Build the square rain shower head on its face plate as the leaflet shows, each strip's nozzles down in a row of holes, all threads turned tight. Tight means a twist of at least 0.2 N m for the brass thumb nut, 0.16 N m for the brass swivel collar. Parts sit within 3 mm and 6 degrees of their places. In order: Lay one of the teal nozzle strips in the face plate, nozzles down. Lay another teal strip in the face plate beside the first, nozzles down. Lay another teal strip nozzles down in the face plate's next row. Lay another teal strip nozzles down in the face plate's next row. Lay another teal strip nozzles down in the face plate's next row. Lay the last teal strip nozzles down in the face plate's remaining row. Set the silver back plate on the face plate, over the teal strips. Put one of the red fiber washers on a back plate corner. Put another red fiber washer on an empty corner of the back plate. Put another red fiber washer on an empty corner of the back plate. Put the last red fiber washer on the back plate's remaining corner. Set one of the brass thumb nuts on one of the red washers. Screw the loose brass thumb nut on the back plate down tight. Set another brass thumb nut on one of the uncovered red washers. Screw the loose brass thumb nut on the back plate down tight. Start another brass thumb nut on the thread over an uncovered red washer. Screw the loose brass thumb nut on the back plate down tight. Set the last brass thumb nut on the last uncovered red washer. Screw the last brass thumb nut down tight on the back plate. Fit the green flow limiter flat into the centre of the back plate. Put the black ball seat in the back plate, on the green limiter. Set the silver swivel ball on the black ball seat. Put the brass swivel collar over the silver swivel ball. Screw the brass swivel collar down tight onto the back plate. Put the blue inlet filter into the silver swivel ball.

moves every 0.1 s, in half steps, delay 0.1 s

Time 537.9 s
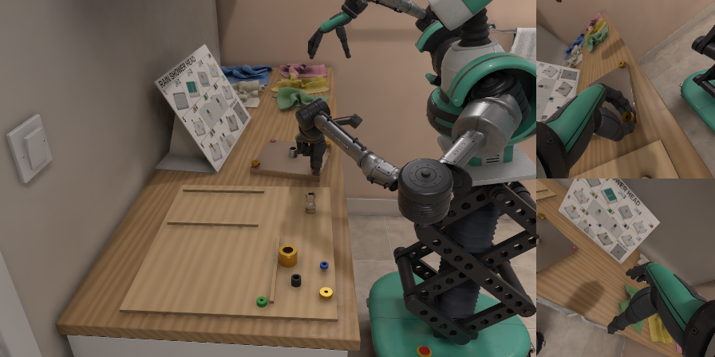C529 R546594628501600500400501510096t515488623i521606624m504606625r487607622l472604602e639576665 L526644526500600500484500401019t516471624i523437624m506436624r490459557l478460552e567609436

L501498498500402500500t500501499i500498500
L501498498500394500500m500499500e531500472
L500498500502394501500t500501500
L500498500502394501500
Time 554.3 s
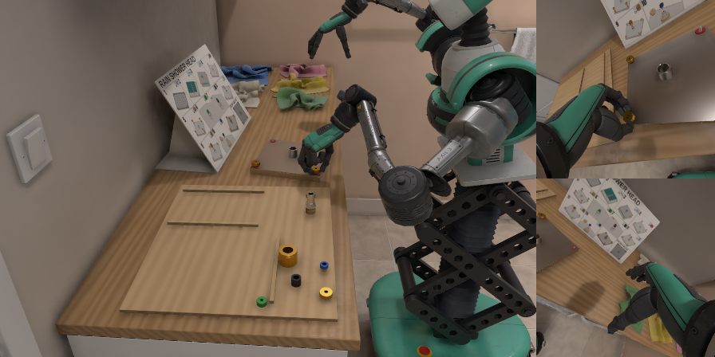C529 R546594628501600499400501510096t515488623i521606624m504606625r487607622l472604602e639576665 L526645526500600500600500502016t514469624i523437625m506438624r491460563l479461557e567617442

L498500499500610500500t504472489i499512496m499510496r500500497
L498500499500610500500t502476491i499511497m499508497l500500498e532458442
L498500499500608500500t501481494i499509498m500506498r499500497l500500498
L497500501502606501500t501486496i499507498m500504499l500500498
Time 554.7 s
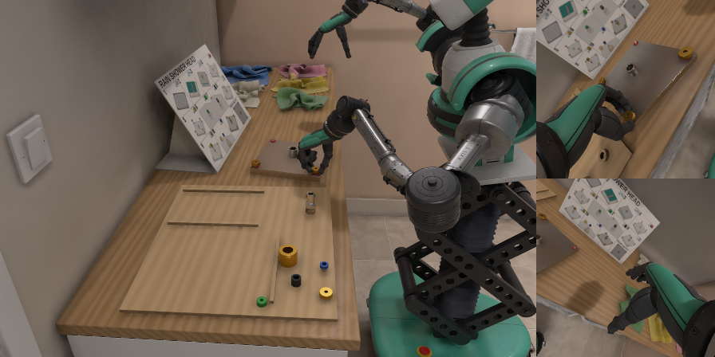C529 R546594627501600500400501510096t515488623i521606624m504606625r487607622l472604602e639576665 L526645526500600499570499429016t515468624i524436625m506438624r491460560l479460554e573609430

L497500501503606499500t500488497i499506498m500504499r500500498
L497500501503608499500t500494498i499503499m500502499r501500500
L497500501503608499500t500500499i500501500m500500499r500500501l500500501
L499500502503546499500t500501500i500499500m500500499
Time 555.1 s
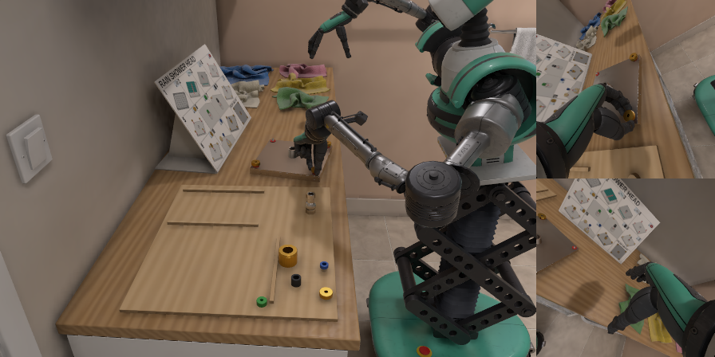C529 R546594627500600500400500510096t515488623i521606624m504606625r487607622l472604602e639576665 L526645526500600499499499400018t516468624i524435625m506437624r491460558l479460553e568610436

L500500500500458500500t499502500i500499500m500499500r500500501
L504500498498408499500t499501500i500498500m500497500
L505498499501396498500t500501500
L504498500502396501500i500499500m500499500e523516488
